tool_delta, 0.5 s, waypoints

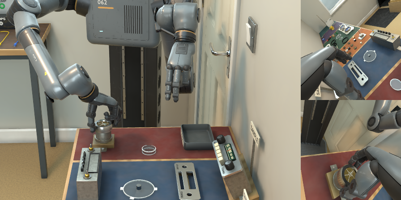R -151 760 1445, 0 100 -1, 76 1 64, 66, tips 16 6 123, 27 88 125, 6 88 125, -13 40 66. L 74 592 1354, 0 100 0, 19 0 98, 96, tips 17 13 122, 29 -106 123, 6 -107 125, -13 -40 67. Camera 1631, 0 42 91, 100 0 0

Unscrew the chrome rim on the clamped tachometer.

R500500500500500498490t500505500i500495500m500495500r500500499 L500500500500500500500t500500500r500500500
